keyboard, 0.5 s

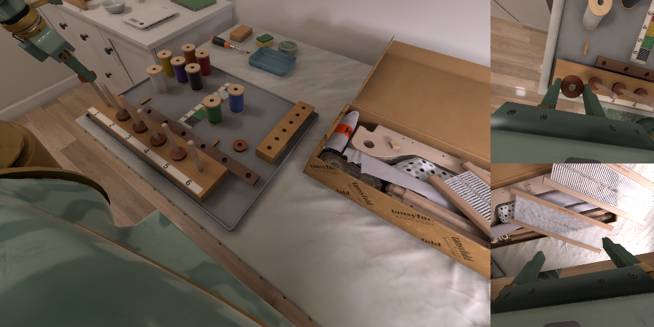R 583 140 -4, 0 100 0, 81 0 -59, 110. L -433 309 487, 14 97 21, 81 0 -58, 41. Base. Head 36 57. Camera 464, 0 84 54, 100 0 0

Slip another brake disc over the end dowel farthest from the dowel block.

L> d1 f27 w3 k14 j10 x10
